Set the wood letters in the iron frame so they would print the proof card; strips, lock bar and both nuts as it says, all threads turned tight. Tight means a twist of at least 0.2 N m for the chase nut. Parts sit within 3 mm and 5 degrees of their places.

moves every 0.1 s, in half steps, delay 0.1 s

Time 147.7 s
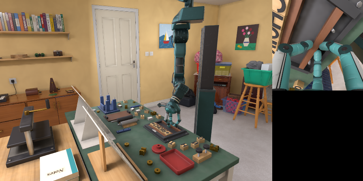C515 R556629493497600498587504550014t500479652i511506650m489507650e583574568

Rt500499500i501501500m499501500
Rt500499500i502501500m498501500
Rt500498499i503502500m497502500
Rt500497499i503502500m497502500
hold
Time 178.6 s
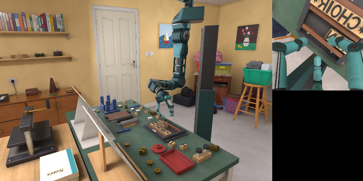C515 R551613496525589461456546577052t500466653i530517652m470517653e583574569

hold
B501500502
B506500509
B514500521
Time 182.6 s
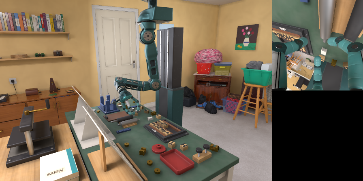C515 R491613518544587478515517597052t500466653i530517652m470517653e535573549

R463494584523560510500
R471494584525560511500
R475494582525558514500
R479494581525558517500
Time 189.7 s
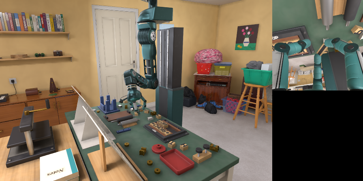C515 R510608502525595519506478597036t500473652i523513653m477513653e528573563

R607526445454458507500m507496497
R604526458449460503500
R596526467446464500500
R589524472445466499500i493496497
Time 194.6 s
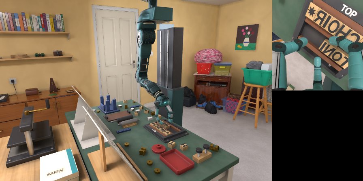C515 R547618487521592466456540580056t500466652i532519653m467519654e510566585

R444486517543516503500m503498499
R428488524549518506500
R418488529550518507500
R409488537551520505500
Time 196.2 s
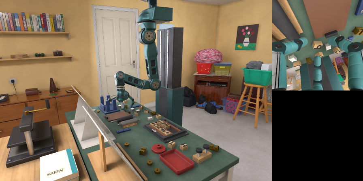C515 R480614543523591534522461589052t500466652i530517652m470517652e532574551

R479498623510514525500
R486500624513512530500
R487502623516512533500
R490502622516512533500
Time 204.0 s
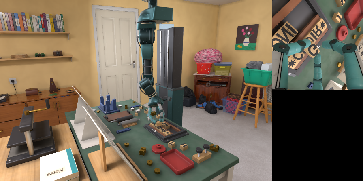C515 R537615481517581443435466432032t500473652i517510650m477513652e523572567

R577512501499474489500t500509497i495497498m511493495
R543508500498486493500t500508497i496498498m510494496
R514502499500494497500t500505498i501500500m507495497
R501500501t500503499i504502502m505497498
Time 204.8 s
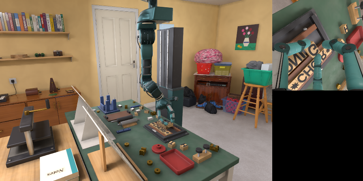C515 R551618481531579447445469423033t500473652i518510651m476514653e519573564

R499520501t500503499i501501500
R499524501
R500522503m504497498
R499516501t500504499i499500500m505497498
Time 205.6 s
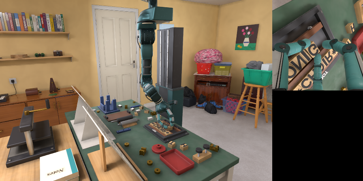C515 R551624482531579447445470422032t500473652i518510650m477513652e519573565

R499502501m505497498
Rt500506498i499499499m506496497
Ri498499499
Rm507496497
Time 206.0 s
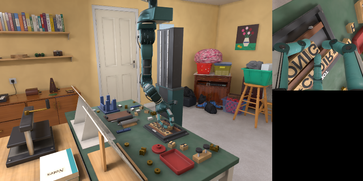C515 R551624483531579447445470422031t500473652i517510650m478513652e519573565

Rt500505498m505497498
Rt500502499i501500500m502499499
R500502500t500499500m499500500
Rt500499500i502501500m498501500
Rt500498500i503502500m498501500
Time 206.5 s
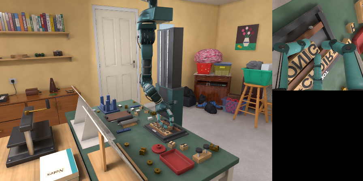C515 R551624483531579447445470423032t500472652i516510649m477513652e519573565

Rt500497500i504502500m497502500
Rt500495500m496502500
Rm495503501
Rt500494501i501501501m495503501
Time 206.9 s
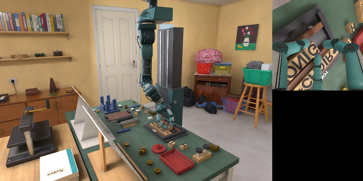C515 R551624483531579447444469423036t500471651i520512649m477514651e519573565

Rm494503501
Rt500494502
Rt500494502m494504501
Rt500493502
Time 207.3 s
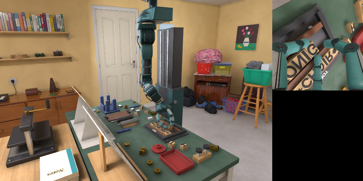C515 R551624482531579447444469423038t500470651i521512650m475514651e519573565

Rm494504501
Rt500493502m494504501
Rt500493502
Rt500492502
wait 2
Rm494503502
R501500501t500491503
R500480503
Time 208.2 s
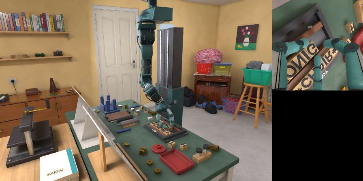C515 R550624482531579447444469423041t500469652i521512650m473516652e519573565

R503460497t500488502i505503500m493504501
R506458478499500499500t500498500i507504501m498501500
R510472455497498497500t500504498m501499499
R515486425t500506498i505503501m503498499
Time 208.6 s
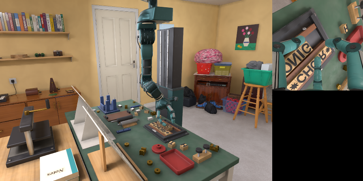C515 R551617478531578446445469423054t500461654i526515651m468519653e520574561

R520496402499500499500
R522500394499502499500t500502500i502501501
R521500395
R521498398500502500500
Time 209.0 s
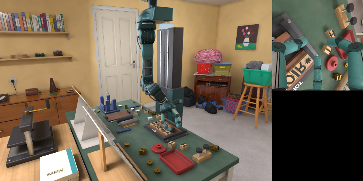C515 R555616460532578446444469423052t500465652i529517652m470517652e521574546

R521500401501502501500
R518506420501502501500
R511510443501502501500
R505508473
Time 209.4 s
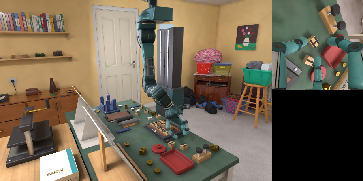C515 R559617440530579446443470423052t500466653i529517652m470517652e523570523

hold
R500500503
hold
R501504499
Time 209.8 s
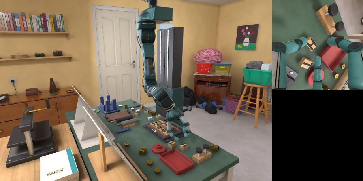C515 R559618439530579446443470424052t500466653i529517652m470517652e524570522

R502518491
R503532484
R505536483
R506530487
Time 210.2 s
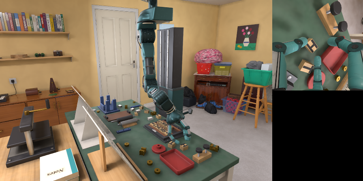C515 R560622437530579446443470424052t500466653i529517652m470517652e524570520

R505522491
R504516493
R501508496
hold
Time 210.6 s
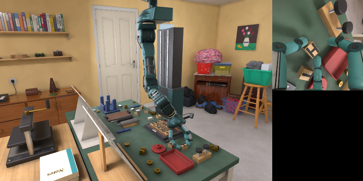C515 R561627435530579446443470424052t500466653i529517652m470517652e525568517

Rt500501500
Rt500506500i496498500m504498500
hold
Rt500505500i496498500m504498500
Rt500504500i496498500m504498500
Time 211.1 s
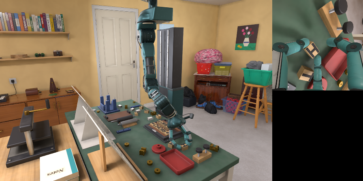C515 R561627435530579446443470424044t500471653i527515652m473516652e525568517

Ri496498500m504498500
Rt500503499i497499499m502499499
Rt500508497i492496497m508495497
Rt500512495i487493494m514492494
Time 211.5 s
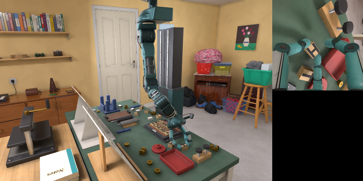C515 R561627435530579446443470424037t500473653i523513652m475514652e525568517

hold
Rt500511496i492495497m515492494
Rt500510497i498499500m513493495
Rt500508498i502501502m511494496
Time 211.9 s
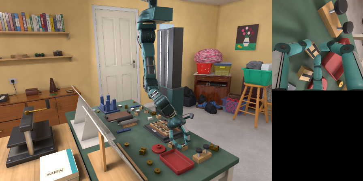C515 R561627435530579446443470424026t500475652i511506647m476514652e525568517

Rt500506498i505503502m508496497
R500484500t500504499i507504503m505497499
R500460500t500503499i507504503m504498499
R499446510499498499500t500502499i506504502m503498499
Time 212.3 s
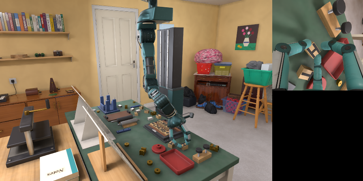C515 R561625435530579446443470424031t500475652i516509649m476514652e525568517

R496448526t500502499m503499499
R490456550496498496500t500501499i503502501
R486464576494496495500t500503499i501500500m504498498
R483476597t500506498i497498499m508496497
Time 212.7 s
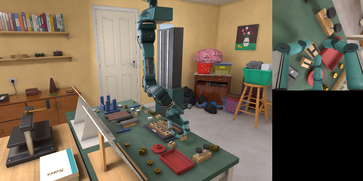C515 R559613444533576445444469423036t500474652i521512651m475514652e523572528

R484490606t500509497i493496497m511494496
R484502606501502501500t500510497i492495497m512494496
R483512603504502504500t500509497i495497498m511494496
R487522587504500504500t500507498i499499500m509495497
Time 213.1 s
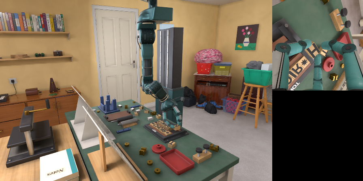C515 R556613467532577445444469423029t500475652i514508648m476514652e520574549

R491532564503500503500t500505498i503502501m507496497
R494528537503500503500t500503499i505503502m505498498
Rt500503499i506503502m504498499
Rt500502499i505503502m503499499
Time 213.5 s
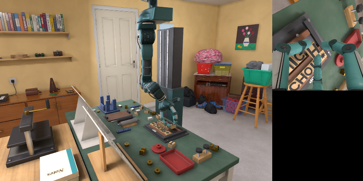C515 R554618476531579446444469423032t500474652i517510650m476514652e519574558

Rm504499499
Rt500504498i500500501m506498498
R501502501t500505498i498499499m507497497
R500508503500498500500t500507498i495497498m509496497
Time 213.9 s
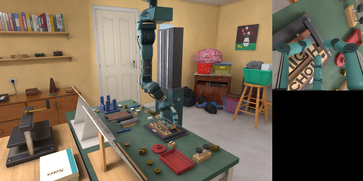C515 R554618476531579447445469423035t500474652i520512651m475514652e519574558

R500516503500496500500m509495497
R500522500t500507498i496498499m510495497
R500524500m509496497
R499520501t500505498i501501500m508497497
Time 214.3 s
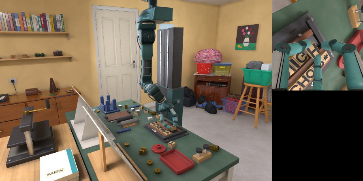C515 R555621476532579447446469422030t500475652i515509649m476514652e519574558

R497512503t500504498i503502501m506498498
R496506504t500503499i505503502m504499499
R496504504t500503499m503499499
R497504503t500504499i501501501m505498499
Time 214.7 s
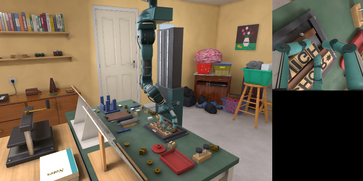C515 R554624477532579447446469422033t500474652i518511651m476514652e519574559

Rt500505498i499499499m506497498
Rm506497498
Rm505498498
Rm505498498
Rt500506498i499499500m507497498
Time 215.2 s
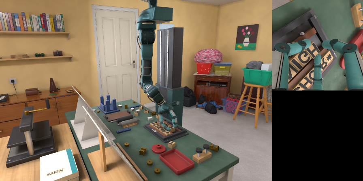C515 R554624477532579447446469422032t500474652i518510650m477514652e519574559

Rt500503499m503499499
Rt500499500i501500500m499500500
Ri502501500
Rt500498500i503502500m498501500
Rt500498500i503502500m497502500
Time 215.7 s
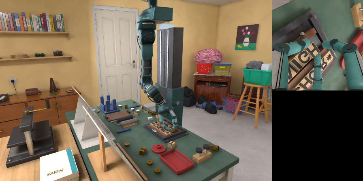C515 R554624477532579447446469422034t500472653i519511650m476514652e519574559

Rt500497500i504502500m496503500
Rt500496500m495503500
Rt500496500m494503501
Rt500496500
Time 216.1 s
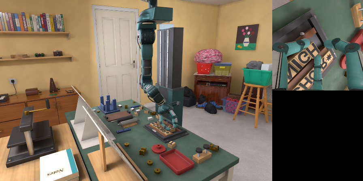C515 R554624477532579447446469422039t500471652i522513650m475514651e519574559

Rm494503501
Rt500496501m494503501
Rt500496501
Rm494503501
hold
Rt500495502
R500490503m494504502
R500468503
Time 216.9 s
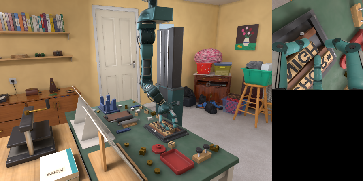C515 R554623477532579447446469422045t500468653i523513650m471517652e519574559

R500458494502508494500t500498501i501501501m498501501
R499464486508520491500t500502499i503502501m503498499
R498476475512534487500i504502502m504497499
R498486466517546481500
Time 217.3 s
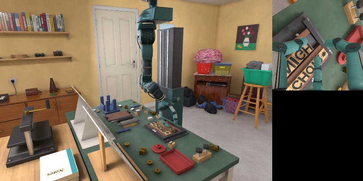C515 R554616475529580447434476429047t500467653i525514651m470517652e519574558

R496492459521552476500t500501500i503501501
R494496455521554476500
R494496455521554476500
R493496456524552476500
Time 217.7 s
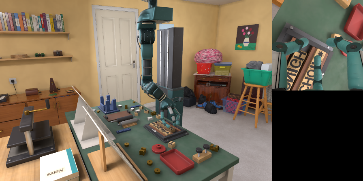C515 R553615467523583449412496453047t500468652i527516652m472516652e520574554

R492498455525552474500
R492500455524552473500
R490500457523552475500
R489500458524550473500
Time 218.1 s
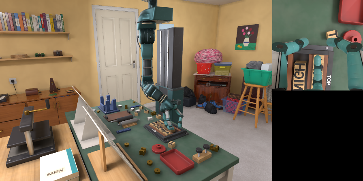C515 R551615457522588457402520491047t500468653i527516652m472516652e520574547

R489502458524550473500
R488504460525550472500
R488506460525550472500
R486506458525548472500
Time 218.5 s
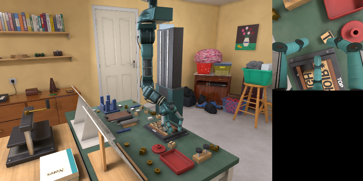C515 R548615449525590465412537531047t500468653i527516652m472516652e520574541

R489510464521544473500
R490512472516536479500
R493510483511522488500
hold
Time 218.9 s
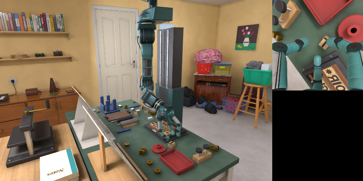C515 R546618442532590471434544561047t500468653i527516652m472516652e520573535

hold
hold
hold
R501510499
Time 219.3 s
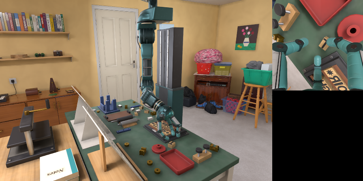C515 R546618441532590471435544562047t500468653i527516652m472516652e520573535

R504518496
R507522495
R505522497
R504524496
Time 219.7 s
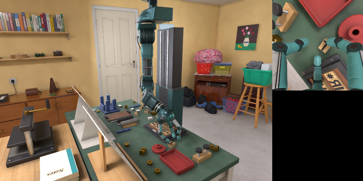C515 R547622441532590471434543562047t500468653i527516652m472516652e520573534

R505526494
R507524495
R504516496
R501508499
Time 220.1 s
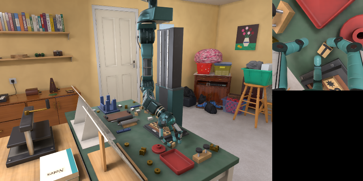C515 R548627440532590471434543562047t500468653i527516652m472516652e520573533

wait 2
R500500500
Rt500503500i498499500m502499500
Rt500505500i497498500m504498500
Rt500505500
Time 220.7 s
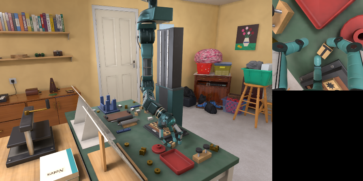C515 R548627440532590470434544562047t500468653i527516652m472516652e520573533

Ri497498500m504498500
Rt500502499m503499499
Rt500506497i492496497m508496497
Rt500511496i487492494m513492494
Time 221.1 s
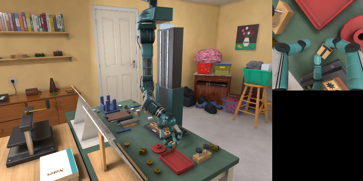C515 R548627439532590470434544562038t500474652i524514652m476514652e520573533

Rt500511496i484491493m515491493
hold
Rt500502499i487492494m513492494
Rt500489504i500500501m500500501
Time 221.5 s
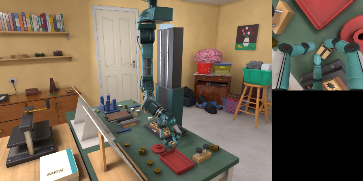C515 R548627439532590470434544562028t500485648i522513651m477513651e520573533

R500496500t500489505i500500502m500500502
R500474500
R503452503499502499500
R506442514497506500500m503499500
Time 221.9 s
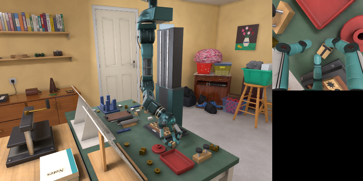C515 R548625439532590470434544562037t500475652i524514653m475514653e520573533

R513448533497512500500m503498499
R526458564499522501500i498499499
R537470591501528501500
R537486603501530501500i497498499m503498499
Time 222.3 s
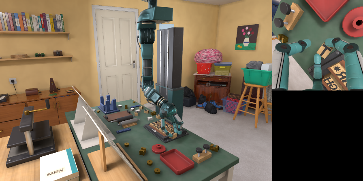C515 R552614449527590466442544569037t500474653i524514654m476514653e520574549

R531502597501526499500i497498499
R523524574500518497500i496498498m503498498
R516538549500510497500
R508530524501506499500
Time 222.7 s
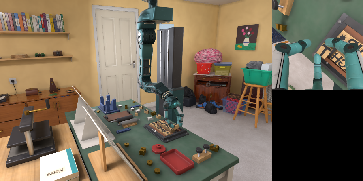C515 R558614466522590462453544577037t500474653i524514653m477514653e515573563

Ri496498498m504498498
hold
R499500501
R499500501
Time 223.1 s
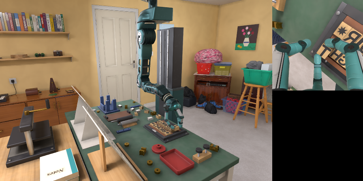C515 R559618468522590462456544578036t500474653i524514652m477514652e513572566

R497506503i496497499m504497499
R497510503
R499512501501500501500m505497499
R499512501
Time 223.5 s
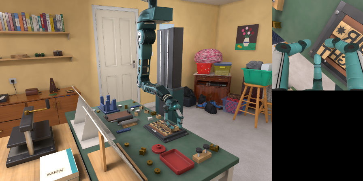C515 R558619469522590462456544578036t500474653i524514653m477514653e513572566

R497508503i495497498
R496506504m505497498
R497508503i494497498
R499514501
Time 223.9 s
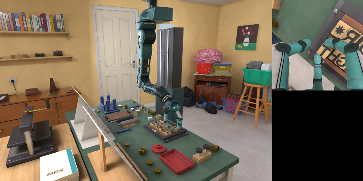C515 R558621470521590462456543578036t500474653i524514653m477513653e513572566

R500516500
R500516500
R500510500
R500506500i494496498
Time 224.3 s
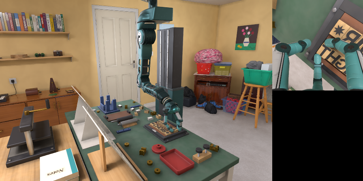C515 R558624470521590462456543578036t500474653i523514653m477513653e513572566

Rm506497498
hold
hold
Rt500494500i498499498m501499498
Ri500500499m499500498
